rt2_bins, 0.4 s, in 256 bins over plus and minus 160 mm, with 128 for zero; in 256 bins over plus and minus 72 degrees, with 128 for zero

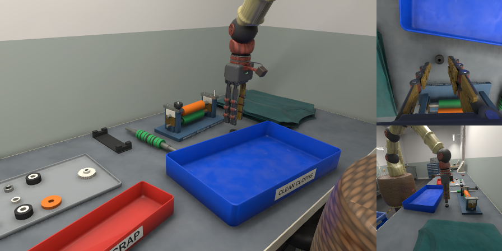R 657 -236 73, 0 0 -100, -17 99 0, 42. Base. Camera 28 470 434, 72 -58 -39, -62 -79 2

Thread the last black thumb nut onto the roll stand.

0 129 128 123 128 128 128 173 128 128 128
